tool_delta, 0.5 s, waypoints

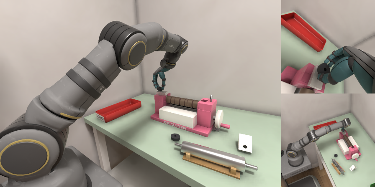R 83 160 645, -1 100 0, -56 0 83, 30, tips 13 17 105, 18 60 105, 3 60 105. Base. Camera 313, -2 28 96, 100 8 0

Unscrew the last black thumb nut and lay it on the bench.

R500500503500500542512t500494500i500507500m500506500 B500500500
